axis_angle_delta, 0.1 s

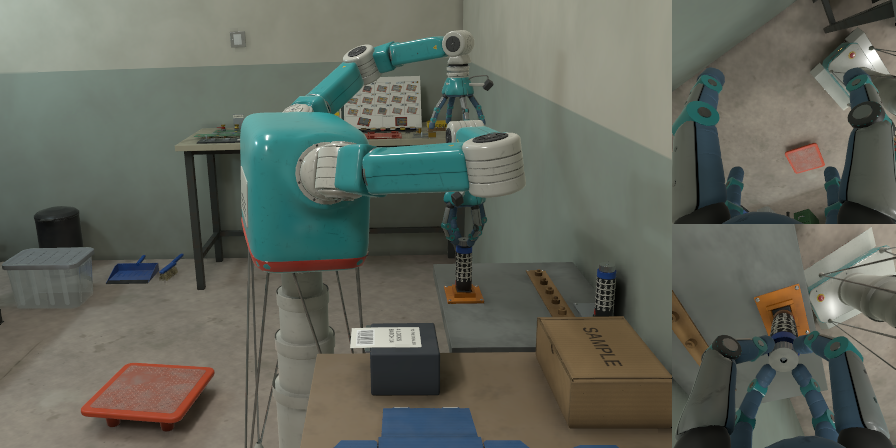R 319 -227 130, 0 -1 -100, -25 97 0, 28, tips 0 -21 123, 21 0 122, 0 20 123, -21 0 123. L 489 275 295, 0 0 -100, 0 -100 0, 126, tips 0 73 123, 73 0 123, 0 -73 123, -73 0 123. Base. Camera -206 -1588 583, 18 95 -28, 98 -19 -4

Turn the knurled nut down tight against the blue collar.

right position: 0.1 0.0 0.0; rotation: 0.00 0.00 1.00 26.0; gripper: 3.1; thumb: 0.0 -0.1 0.0; index: 0.0 0.0 0.0; middle: 0.0 0.2 0.0; ring: -0.2 0.0 0.0
left position: 0.0 0.0 0.0
base: 0.0 0.0 0.0
